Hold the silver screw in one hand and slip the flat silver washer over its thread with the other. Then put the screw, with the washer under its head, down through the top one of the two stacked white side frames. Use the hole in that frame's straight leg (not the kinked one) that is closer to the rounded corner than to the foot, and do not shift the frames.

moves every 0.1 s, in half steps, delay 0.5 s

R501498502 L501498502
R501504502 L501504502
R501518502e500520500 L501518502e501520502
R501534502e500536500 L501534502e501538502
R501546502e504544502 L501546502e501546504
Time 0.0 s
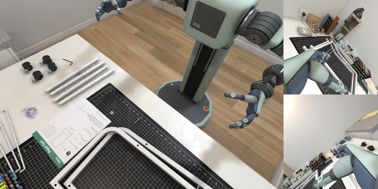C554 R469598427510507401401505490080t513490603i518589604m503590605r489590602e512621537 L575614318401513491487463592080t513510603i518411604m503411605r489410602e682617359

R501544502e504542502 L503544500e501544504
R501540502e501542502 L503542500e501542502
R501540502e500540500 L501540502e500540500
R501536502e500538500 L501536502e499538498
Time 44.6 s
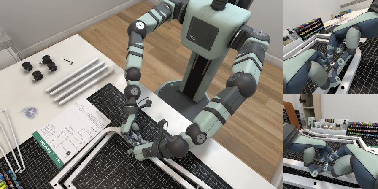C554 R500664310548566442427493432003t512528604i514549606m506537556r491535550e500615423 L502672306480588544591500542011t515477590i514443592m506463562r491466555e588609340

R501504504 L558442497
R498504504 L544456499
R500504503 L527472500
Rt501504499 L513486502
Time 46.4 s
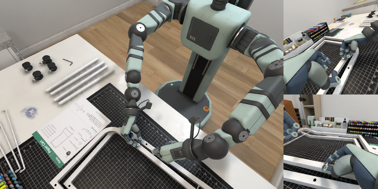C554 R500668310548566442427493432003t513527604i514549606m506537556r491535550e500617423 L524653301480588544591500542011t515477590i514443592m506463562r491466555e609590335

Rt500499500i500501500
hold
Rt500499500i500501500
Rt500499500i500502500
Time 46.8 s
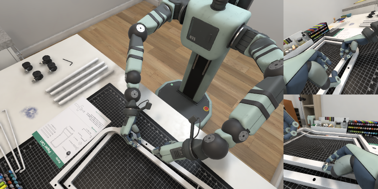C554 R500669310548566442427493432003t513527604i514549606m506537556r491535550e500618423 L524653301480588544591500542011t515477590i514443592m506463562r491466555e609590335

Rt500495500i499505500
Rt500493500i499508499m500499503r500499502
Rt500495500r500499504
Rt500498500m500500504
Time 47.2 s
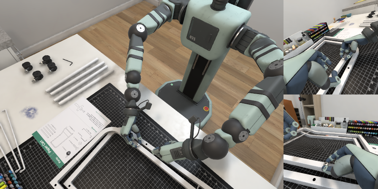C554 R500668310548566442427493432005t513526604i513550606m506537557r491535550e500618423 L524653301480588544591500542011t515477590i514443592m506463562r491466555e609590335

Rt500501500m500500503r500500503
Rt500501500
hold
Rm500500501
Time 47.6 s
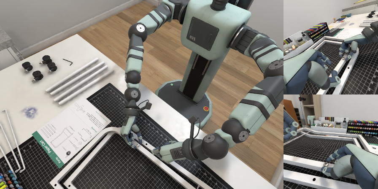C554 R500668310548566442427493432012t513521604i513555606m506537558r492534551e500618423 L524653301480588544591500542011t515477590i514443592m506463562r491466555e609590335

R500496506i500499500
R498490507
R492480512
R487468519
R484456530
R483446541
